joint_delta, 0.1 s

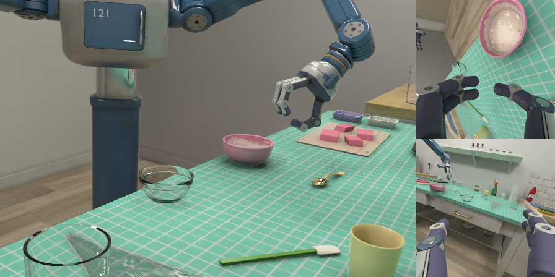R joints 105 43 67 69 -89 -71, 605 -336 108, 43 90 -6, 88 -40 27, 126, tips 0 -75 146, 12 74 147, -12 74 147. L joints 143 53 87 1 -57 -114, 540 369 122, 17 -66 -74, -11 73 -68, 22, tips 0 21 129, 12 -18 130, -12 -18 130. Torso joints 720. Camera 1411 38 325, -95 18 -27, 17 98 7

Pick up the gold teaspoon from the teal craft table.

R501500502499501499500 L508491493432505427502t500500501i500499501m500499501
